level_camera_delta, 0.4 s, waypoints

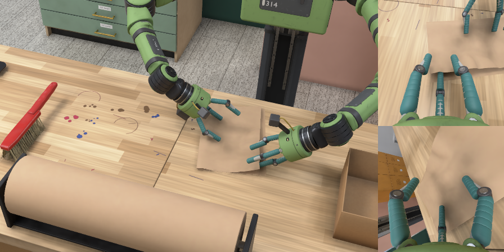R 130 993 1119, 79 61 -8, -39 39 -83, 92. L 202 981 976, -77 62 19, -9 -40 91, 46. Camera 1021, 2 67 74, 100 -2 0

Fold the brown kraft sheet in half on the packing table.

R499501501501500500501 L514498499
